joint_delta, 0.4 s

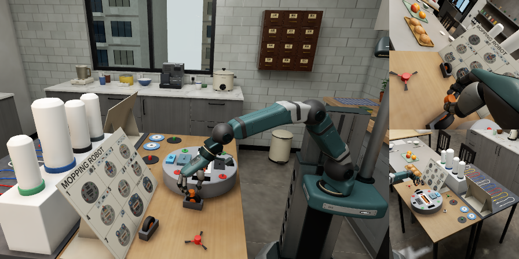R joints 62 31 74 38 0, 387 -590 964, 0 0 -100, 46 -89 0, 16, tips 16 30 124, 25 60 126, 6 62 125. Torso joints 473. Base. Camera 1104 -439 1495, -91 -18 -37, -21 98 2

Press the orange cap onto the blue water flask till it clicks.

R583549384570500485t502516495i498491497m500493497 B500500500
